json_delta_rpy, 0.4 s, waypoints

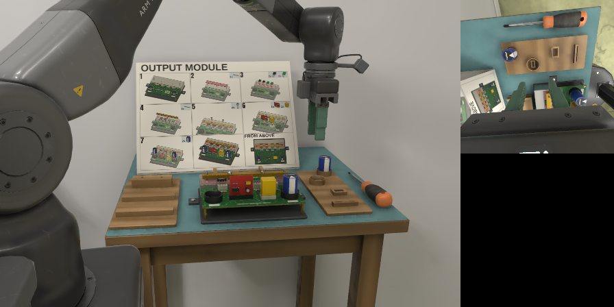R 465 -511 135, -1 0 -100, -100 8 1, 41. Base. Camera -345 -162 360, 94 -18 -30, -19 -98 0

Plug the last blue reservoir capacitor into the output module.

{"arm": {"position": {"x": 56.8, "y": -50.3, "z": -40.9}, "rotation": {"roll": -0.2, "pitch": -0.2, "yaw": 0.0}}, "base": {"forward": 0.0, "left": -0.1, "turn_left": 0.0}}
